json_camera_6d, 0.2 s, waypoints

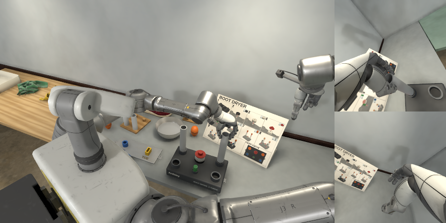R 483 -4 784, 2 80 60, 74 -41 53, 69, tips 12 8 134, 26 93 135, 7 94 135, -11 43 71. L 284 120 1036, 3 79 62, -100 6 -3, 28, tips 15 -28 134, 26 -71 136, 7 -73 135, -11 -46 60. Base. Camera 993, -1 -80 -60
{"right": {"position": [0.483, -0.004, 0.784], "rotation": [-0.668, -0.440, 0.600, 0.744, -0.412, 0.526], "gripper": 0.069, "thumb": [0.012, 0.008, 0.134], "index": [0.026, 0.093, 0.135], "middle": [0.007, 0.094, 0.135], "ring": [-0.011, 0.043, 0.071]}, "left": {"position": [0.284, 0.120, 1.036], "rotation": [0.057, 0.617, -0.785, -0.998, 0.056, -0.028], "gripper": 0.028, "thumb": [0.015, -0.028, 0.134], "index": [0.026, -0.071, 0.136], "middle": [0.007, -0.073, 0.135], "ring": [-0.011, -0.046, 0.060]}, "base": [0.000, 0.000, 0.000]}

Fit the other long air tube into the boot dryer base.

{"right": {"position": [0.483, -0.004, 0.784], "rotation": [-0.668, -0.439, 0.601, 0.744, -0.412, 0.526], "gripper": 0.070, "thumb": [0.012, 0.008, 0.134], "index": [0.026, 0.094, 0.135], "middle": [0.007, 0.093, 0.135], "ring": [-0.011, 0.043, 0.071]}, "left": {"position": [0.284, 0.128, 1.040], "rotation": [0.057, 0.616, -0.786, -0.998, 0.056, -0.028], "gripper": 0.013, "thumb": [0.015, -0.052, 0.127], "index": [0.024, -0.058, 0.132], "middle": [0.006, -0.063, 0.132], "ring": [-0.011, -0.046, 0.060]}, "base": [0.000, 0.000, 0.000]}
